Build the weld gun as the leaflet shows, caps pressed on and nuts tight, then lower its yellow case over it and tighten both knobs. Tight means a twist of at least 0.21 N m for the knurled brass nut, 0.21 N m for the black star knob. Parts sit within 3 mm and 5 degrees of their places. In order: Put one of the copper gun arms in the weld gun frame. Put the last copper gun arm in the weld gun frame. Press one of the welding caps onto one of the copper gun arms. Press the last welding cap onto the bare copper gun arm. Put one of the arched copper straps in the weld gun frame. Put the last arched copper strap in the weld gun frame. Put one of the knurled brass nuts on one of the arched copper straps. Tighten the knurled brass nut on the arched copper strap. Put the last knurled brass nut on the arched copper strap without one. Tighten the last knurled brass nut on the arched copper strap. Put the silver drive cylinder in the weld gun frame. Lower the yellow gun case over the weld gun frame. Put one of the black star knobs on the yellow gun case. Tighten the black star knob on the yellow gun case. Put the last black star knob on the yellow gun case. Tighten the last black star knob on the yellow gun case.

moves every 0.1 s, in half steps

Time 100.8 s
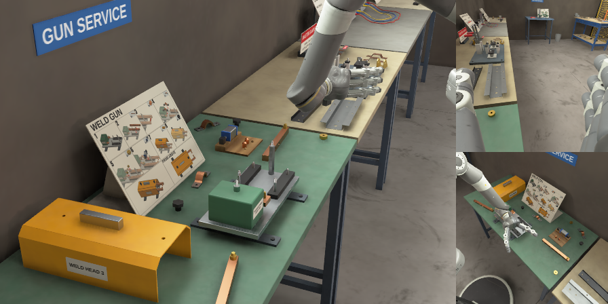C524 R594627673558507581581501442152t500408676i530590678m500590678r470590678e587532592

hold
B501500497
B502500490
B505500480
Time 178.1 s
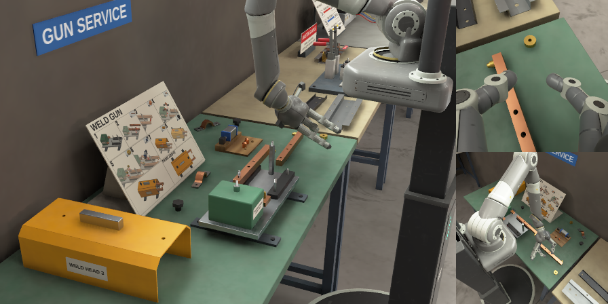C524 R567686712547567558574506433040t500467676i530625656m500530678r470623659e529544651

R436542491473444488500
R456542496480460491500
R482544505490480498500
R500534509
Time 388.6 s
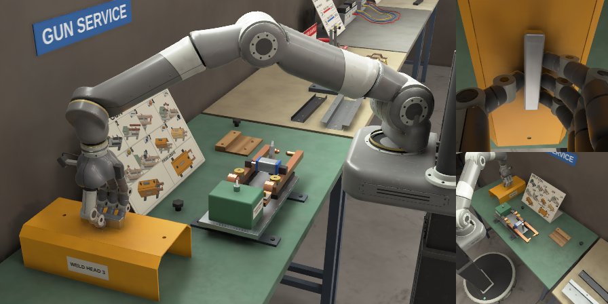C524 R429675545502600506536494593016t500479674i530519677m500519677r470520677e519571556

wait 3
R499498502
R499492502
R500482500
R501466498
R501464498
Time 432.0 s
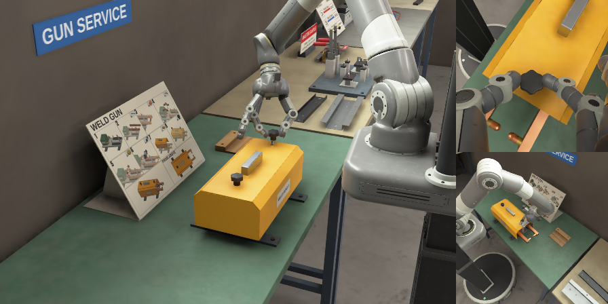C524 R536661645504577436400498491026t500474675i530594676m500523677r470595676e580541634

R498500499505498504500
R498502499509498509500
R499500497510498511500
R499498497510500511500
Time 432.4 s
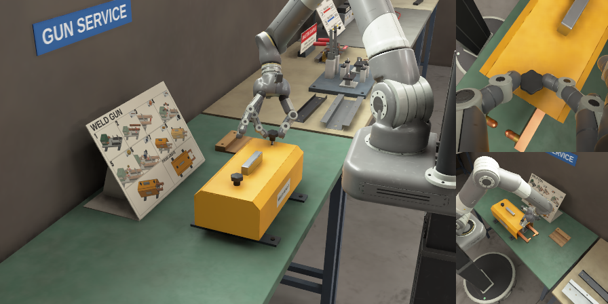C524 R535662645501580440401494490026t500474675i530594676m500523677r470595676e582538631

hold
R500500500504500502500
hold
hold
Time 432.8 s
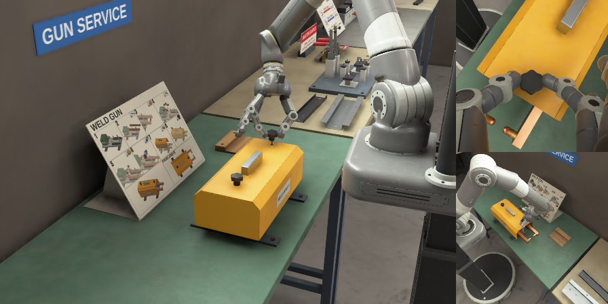C524 R535662645498582443401490489026t500474675i530594676m500523677r470595676e583536629

R502502501499500502500
hold
R500504500
R498504499502500501500
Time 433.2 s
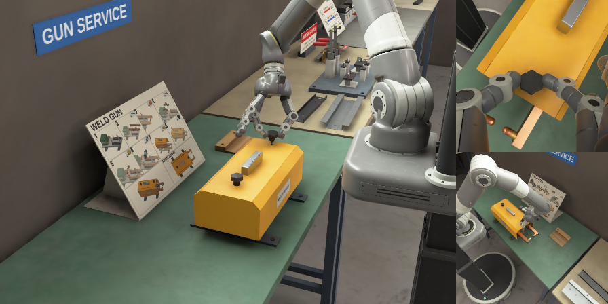C524 R535662645497582443401489489026t500474675i530594676m500523677r470595676e583537630

R500504500
R500508500
R500512500
R500514500
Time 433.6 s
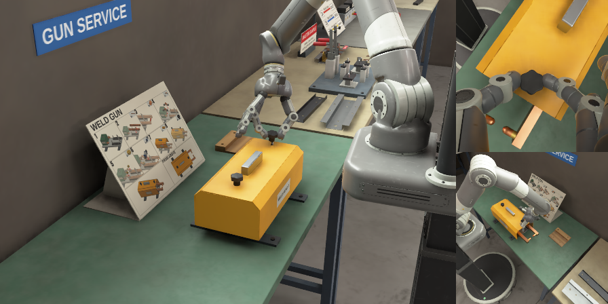C524 R535662645497583444401489489025t500474675i530594676m500523677r470595676e583537630

R499516497
R499520497
hold
hold
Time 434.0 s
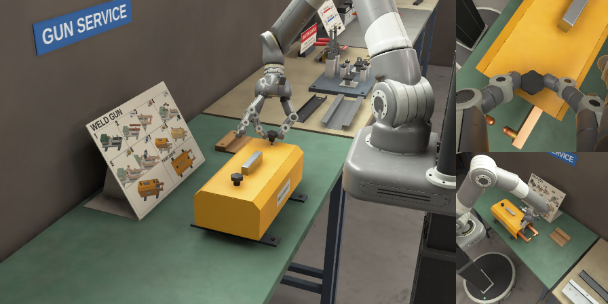C524 R535663645497583444401489490025t500475674i530594676m500523677r470595676e583537630

hold
R499512497500500500500
R501506498
R502502496500502500500
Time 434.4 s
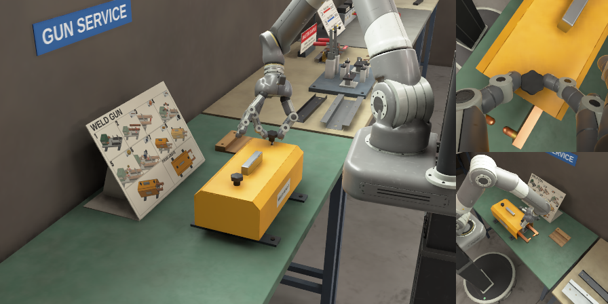C524 R535662645497583444401489490025t500475674i530594676m500523677r470595676e583537630

R502498496
R501498498
hold
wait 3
R499502502
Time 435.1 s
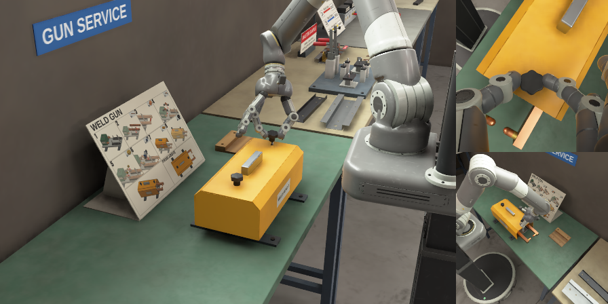C524 R535662644496583444401489491025t500474675i530594676m500523677r470595676e583536629

R499504502
R500506500
R501508498
R500512500
